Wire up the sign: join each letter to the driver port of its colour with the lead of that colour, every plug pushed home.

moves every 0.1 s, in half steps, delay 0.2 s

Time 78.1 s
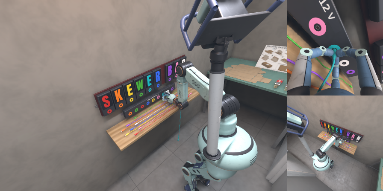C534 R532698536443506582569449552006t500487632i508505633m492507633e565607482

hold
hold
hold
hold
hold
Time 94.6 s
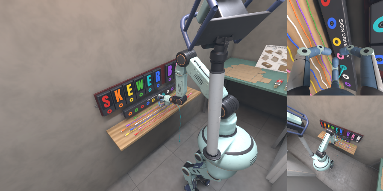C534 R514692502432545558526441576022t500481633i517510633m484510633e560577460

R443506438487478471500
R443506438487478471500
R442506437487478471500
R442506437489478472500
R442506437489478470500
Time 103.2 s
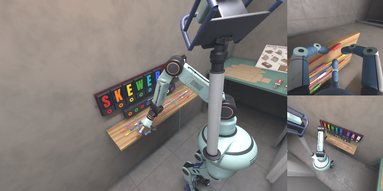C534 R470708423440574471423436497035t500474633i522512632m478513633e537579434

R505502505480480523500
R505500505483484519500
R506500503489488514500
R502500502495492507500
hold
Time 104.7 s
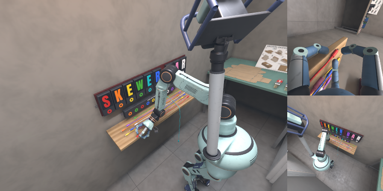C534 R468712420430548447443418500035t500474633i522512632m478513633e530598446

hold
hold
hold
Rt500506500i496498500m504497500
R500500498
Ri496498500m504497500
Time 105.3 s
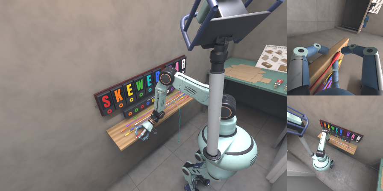C534 R466715418429548448444417501035t500474633i522512632m478513633e529600445

Rt500503500i496498500m504497500
Rt500503500i496498500m504497500
R500500500t500503500i496498501m504497500
Rt500504500i496498501m504496500
R500498498t500504500i496497500m505496499
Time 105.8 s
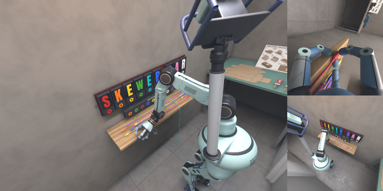C534 R466715418429548448444417501021t500482633i516509632m484510633e529599445

R500496498t500504500i495497500
R500492500t500504500i495497500m505497500
R502486500t500499500i495497500m500499500
R502484498t500501499i498499498m502498498
R500490498t500503497i496498495m505497495
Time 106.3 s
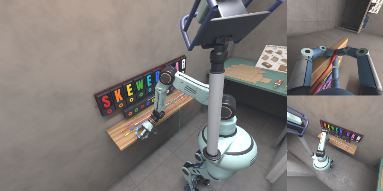C534 R466714418429548448443418501010t500486633i511506634m489507633e529598445

R500496500t500504497
Rt500503498i498499498m504498498
hold
hold
hold
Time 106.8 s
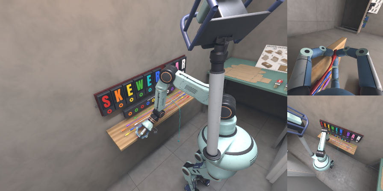C534 R466711418429548448443418501008t500487632i509505632m489506632e530596444

R500490500t500504498i495497497m506496496
R498476502498502500500t500509494i489493491m512493490
R495450505496506499500t500515489i482490483m519489482
R490428511496508499500t500516488i479488480m521487480
R486410514494510499500m521487480
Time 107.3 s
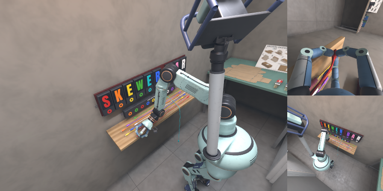C534 R466709418429548448443418502007t500487632i509505632m490506632e531594444

R483402515492512499500
R485398518492512501500m521487479
R483396517491512503500t500518487i478487477m523486476
R483396519491512503500t500519485i476487474m525485473
R483400517493512505500
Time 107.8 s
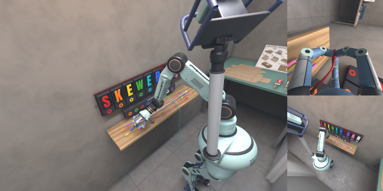C534 R462682422423545454444418514006t500488631i509505632m490506632e542576439

R483398517493512505500
R483398517491512505500
R483398519491512507500
R483396517490512509500
R485398516490512509500
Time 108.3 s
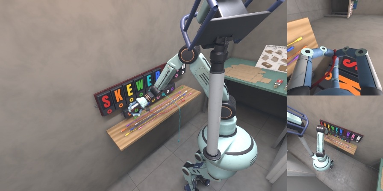C534 R457653428417538460449418526006t500488631i508505632m490506632e556561432

R483396515490514509500
R483400507490516511500
R484396501490518512500
R485396495489518514500
R485398491487518516500
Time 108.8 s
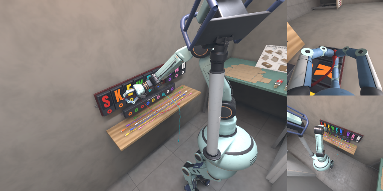C534 R452624431409528469461417540006t500488631i508505632m490506632e569551425

R485398491485520516500
R485396491483518515500
R486396489483516517500
R483398491481516517500
R483396491479514517500
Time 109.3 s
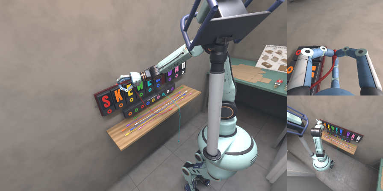C534 R448595430402511482481420556006t500488631i508505632m490506632e581546417

R485398491477512516500
R485402491477510516500
R485408491477508514500
R489426494480506511500
R491442494484504510500
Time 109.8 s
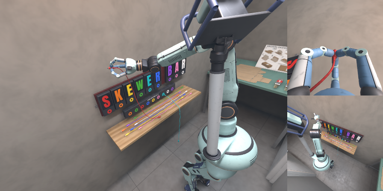C534 R444569427400495493498430572006t500488631i508505632m490506632e587544414

R492454497487504508500
R492460497489502506500
R494460497489502506500
R494462497489502506500
R494462497489502506500
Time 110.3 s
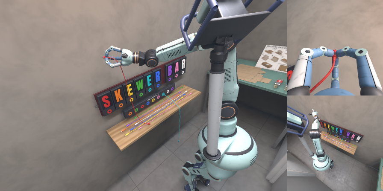C534 R441553426401486498506442581006t500488631i508505632m490506632e588544413

R494462497489502506500
R494464497491500507500
R494466497491500507500
R496474497491500505500
R498484498
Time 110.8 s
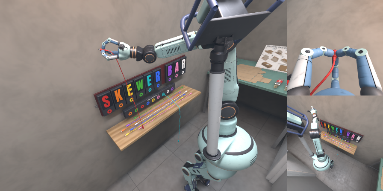C534 R439542425402481501511451587006t500488631i508505632m490506632e587544413

hold
R500498500
hold
hold
hold
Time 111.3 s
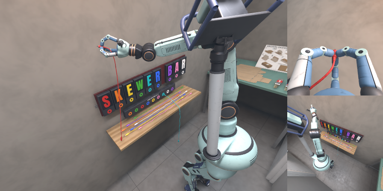C534 R439538425402479502512455589006t500488631i508505632m490506632e587544413

hold
Rt499518486m525484472
R500500500498500500500
R506500499
R515498496496500499500
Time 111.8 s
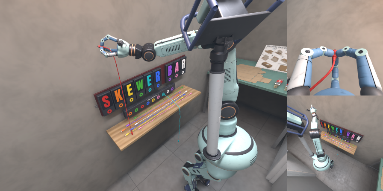C534 R439538425402479502512455589006t500488632i508505632m490506632e587544413

R530498493490500496500
R542498491487498496500
R550496490485498495500
R552496490483498493500
R555498489483498493500
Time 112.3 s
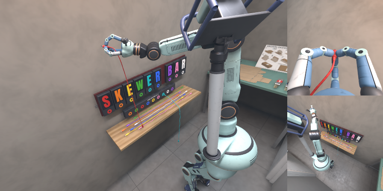C534 R446538423402481503510462592006t500488632i508505632m489506632e593543412

R555496489483498495500
R553496489482496497500
R553496489482496497500
R555498489482498497500
R553498489484498497500
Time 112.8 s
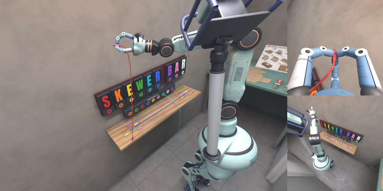C534 R460537421401485503507476597006t500488632i508505632m489506632e608542410

R553498489485498495500
R553496489482498497500t499518485i477486475m525485471
R555498489482496497500
R554500491484496497500
R547514498485500495500
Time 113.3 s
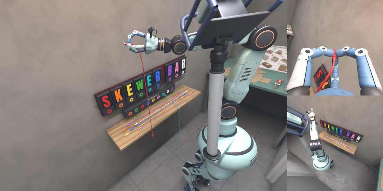C534 R476536417401488503504494600006t500488632i508505632m490506632e624544409

R539534507485504491500
R531560519488508486500
R525580531491512480500
R520592536492514476500
R520596540492514476500
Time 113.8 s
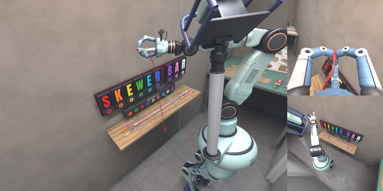C534 R487546420400497507507507600006t500488632i508505632m490506632e636548408

R520596540490514476500
R519596542490514476500
R519596542490514476500
R519596542488514476500
R521594542488514476500
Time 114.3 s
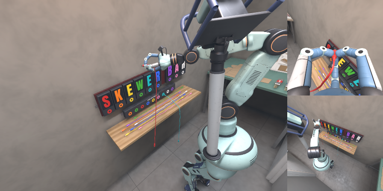C534 R493573430404520519521512597006t500488632i508505632m490506632e638548403

R521594542486514475500
R516578535489512480500
R510554526492508487500
R509542522492506488500
R509540520493506491500
